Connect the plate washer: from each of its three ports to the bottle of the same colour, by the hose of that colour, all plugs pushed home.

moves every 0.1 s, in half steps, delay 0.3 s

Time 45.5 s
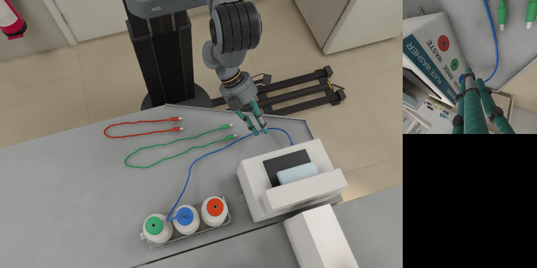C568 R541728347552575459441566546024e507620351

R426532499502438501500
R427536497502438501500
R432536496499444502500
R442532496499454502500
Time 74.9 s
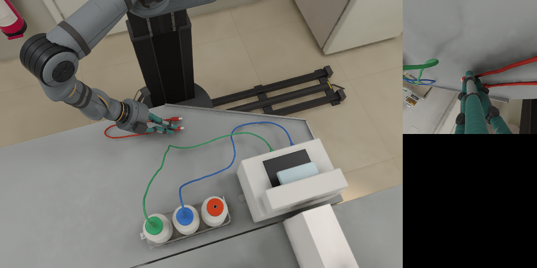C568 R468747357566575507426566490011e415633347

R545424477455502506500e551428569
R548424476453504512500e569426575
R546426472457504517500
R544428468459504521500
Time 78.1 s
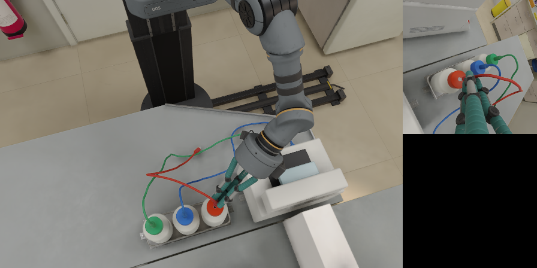C568 R506701285447569451449428453011e526608358

hold
R500506500499500502500
R500510500
R500512500496500502500
R500510500
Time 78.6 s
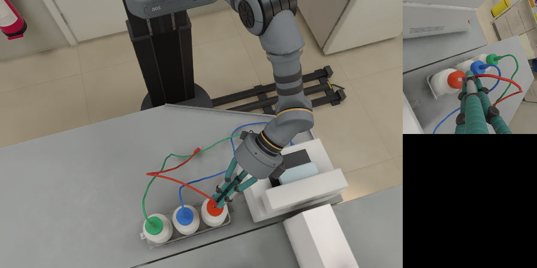C568 R506701285447569451449428453011e526608358

R500510500
R498510499
R498512499
R500512500
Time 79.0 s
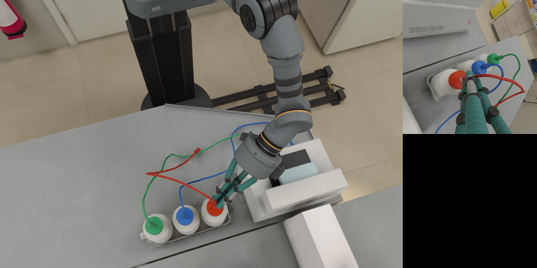C568 R506703285446568450450426455011e527611358

R500512500
R500516500
R500518500
R500518500504500498500
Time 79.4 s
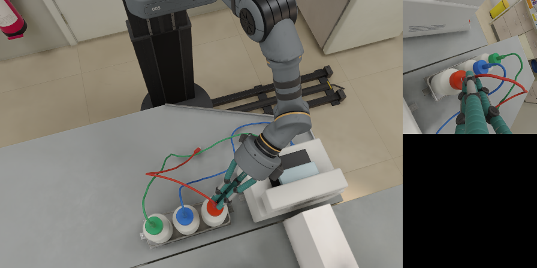C568 R506705285446567450450426455011e527612357

R499522502
R499526502505502496500
R501502496500500500500
R501498498
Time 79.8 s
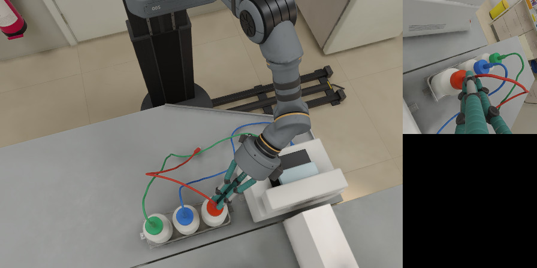C568 R506706285446567450451426455011e528614357

hold
hold
hold
hold
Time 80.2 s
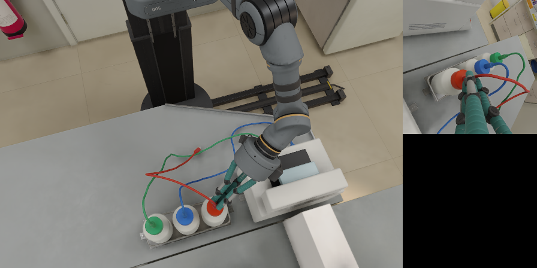C568 R506707285445567450451426454011e528614357

R499512502501502498500
R496528505504502495500
R494538505506502495500
R494544505
R494544505509502494500
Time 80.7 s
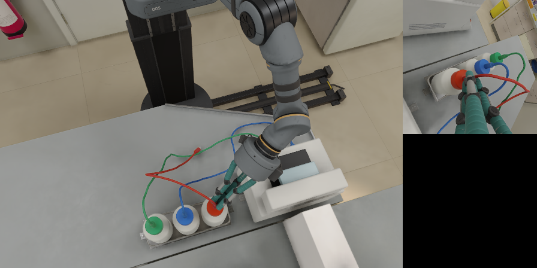C568 R506707285445567450450426454011e527614357

R494540505
R498520503505502496500
R500500503500500500500
R500496503
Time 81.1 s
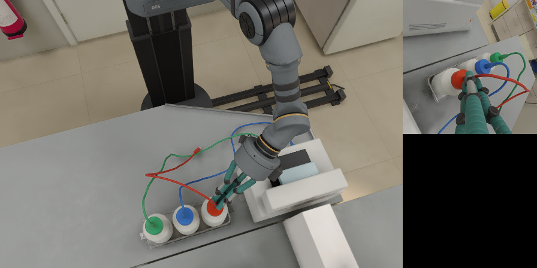C568 R506708285446567449451426455011e528615356

hold
hold
R499498502499500502513
R500500500
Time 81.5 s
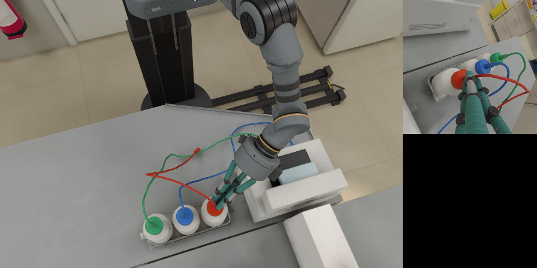C568 R506708285446567449451426455011e528613357

hold
hold
R504498505
R510492513
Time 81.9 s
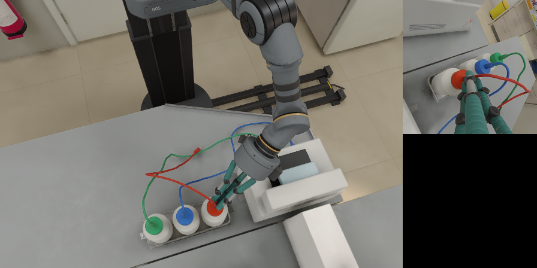C568 R506707285446567449451425455015e528614357

R521482521
R528474529501500498500
R526472538499496494500
R516476545494490491500
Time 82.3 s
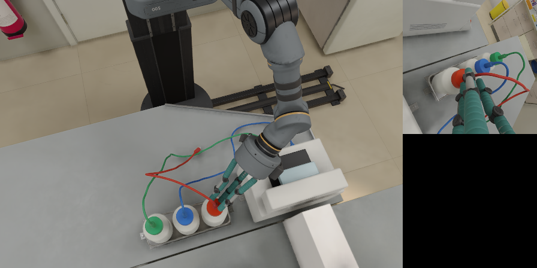C568 R507707286446567449451425455024e528613358

R500484550493482487500
R487494553492476484500
R478502551495474481500e458454536
R475510546496474479500e447472523
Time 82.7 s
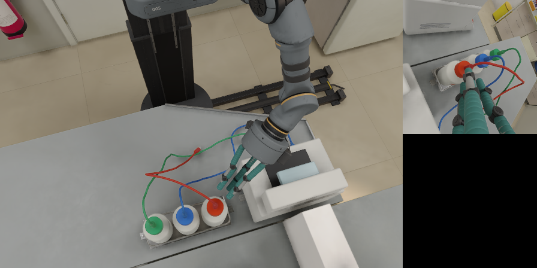C568 R512701294450568446450427454024e531604364

R472512544496476479500e439480511
R470514543497474478500e426488491
R466520547499468474500e401496475
R462530554505464471500e365508460
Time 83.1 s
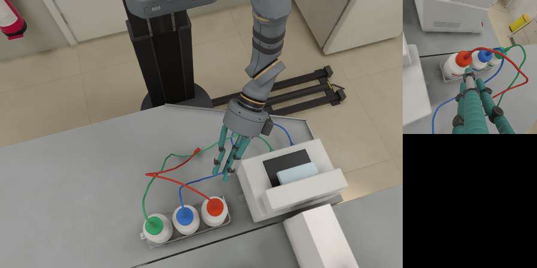C568 R508701305471570434449431449024e522594371

R458538558510460467500
R455546559514456465500
R456552554518454463500
R453562552523454467500e290558465
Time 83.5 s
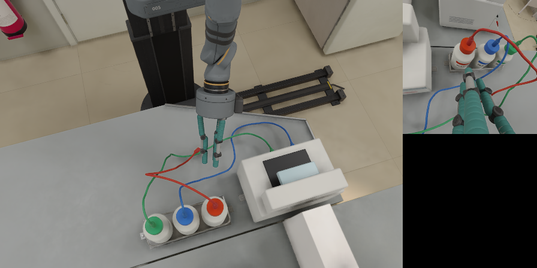C568 R501705316500572431450440437024e501593367

R450570545525454474500e328560472
R451578541530454480500
R453580532531456486500
R457574520527462491500
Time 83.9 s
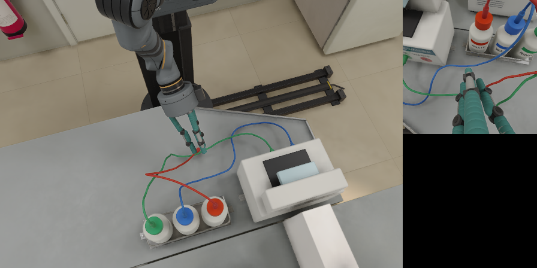C568 R492716328538575447461461417024e458603357

R467556513521472496500
R482536511516482499500
R492518507507490500500
hold
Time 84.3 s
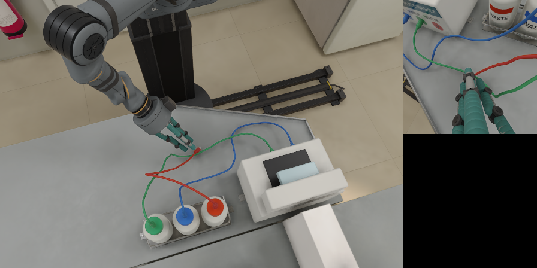C568 R483732335560577478485484402024e435617346

R498502499
hold
hold
R506504499499500504500
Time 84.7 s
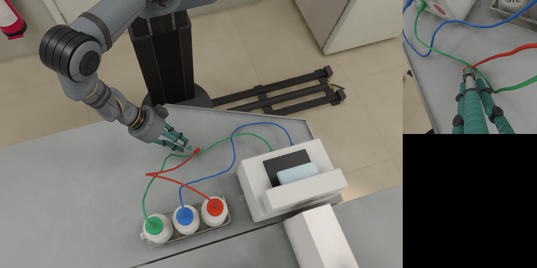C568 R480737337562578489494491401024e432621341

R513510500497500508500
R523520500493500512500
R530526500492500517500
R529526502493500515500
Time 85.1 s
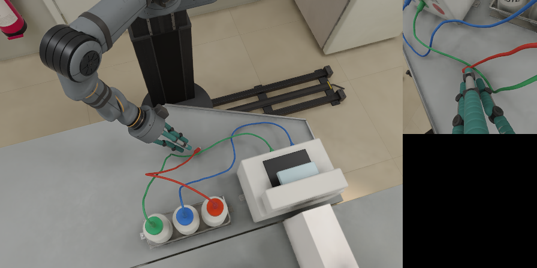C568 R480738337561578489494490401024e433621341

R521524499496500509500
R512518494
R506512492
R505506496
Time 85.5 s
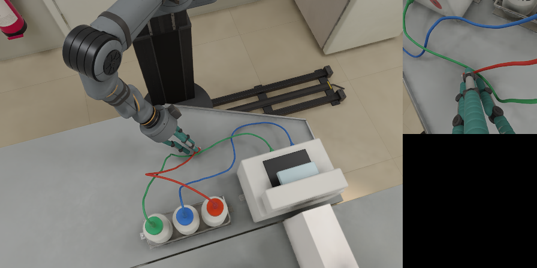C568 R486743337553583485496485401024e444622342

R503502500
hold
R498500499500500500496
hold
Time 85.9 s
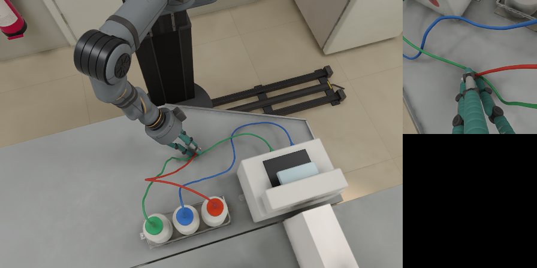C568 R488746336552584484496484401024e447625342

hold
hold
R500500500500500500480
hold
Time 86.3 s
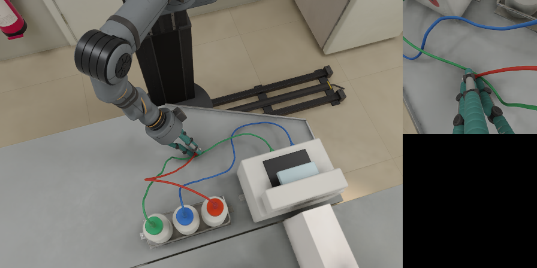C568 R488746336552584484496484401020e447625342

R500500500
hold
hold
hold
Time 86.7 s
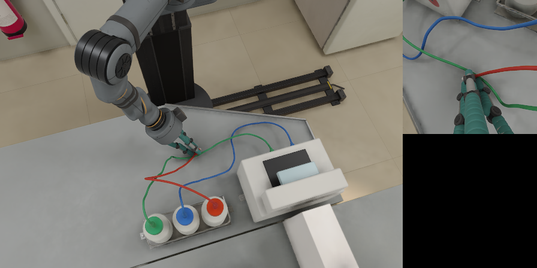C568 R488746336552584484496484401017e447625342

hold
hold
hold
hold
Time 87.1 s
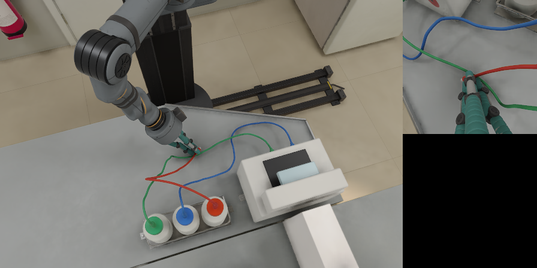C568 R488745336552584484496484401011e447625342

hold
hold
hold
hold
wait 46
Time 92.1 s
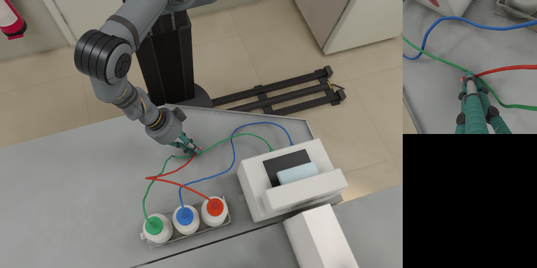C568 R488745336552584484496484401010e447625342

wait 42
R500500500
R500494500
R500486500500502500500
R503472500503506500500
R507460500504512498500
R512452501508524496500
R516448502513534493500
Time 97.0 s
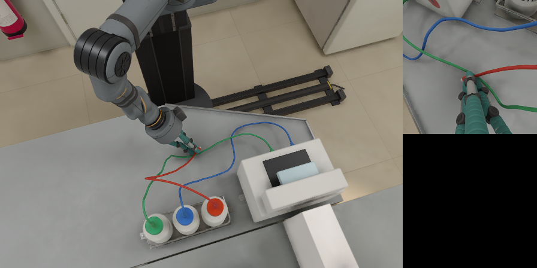C568 R488744336552584484495484401010e447623342

R520446503517542491500
R522448501517548491500
R524450501517552488500
R528452503517552488500
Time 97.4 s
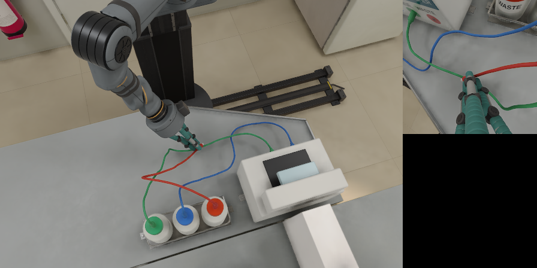C568 R490734336551584481478491403010e450614344

R528454503517552488500
R530454503518550486500e543458536
R533456503517550485500e551460552
R536460505517552485500e559462555
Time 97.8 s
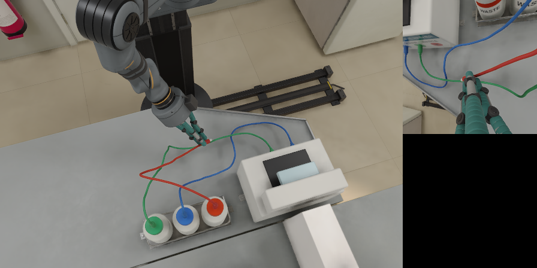C568 R495723336548583472443506418010e456603348

R539468505517552485500e564468554
R542474504515552484500
R545486504515552484500
R546498505515552484500
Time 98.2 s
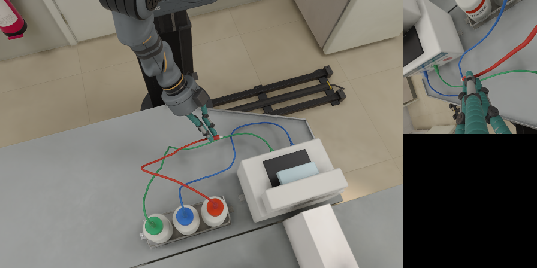C568 R503713337545582465418522447010e467594357

R546512505513550483500
R544522506512550481500
R541530506512552481500
R536536505512552481500
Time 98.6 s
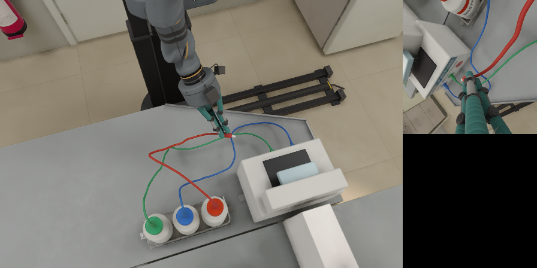C568 R512710338540582458408537485010e482591363

R533542503510552480500
R530544503510552480500
R526546505510552480500
R525548504510550480500
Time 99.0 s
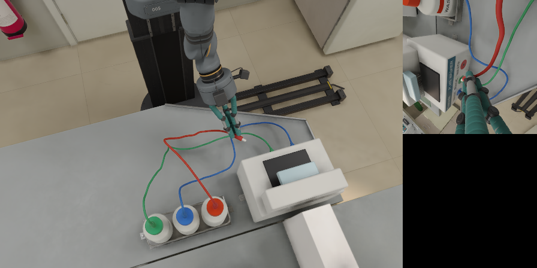C568 R521716339534581452416549524010e496599365

R523550503507550480500
R522550501507550480500
R521544496506544482500
R520536490505536484500
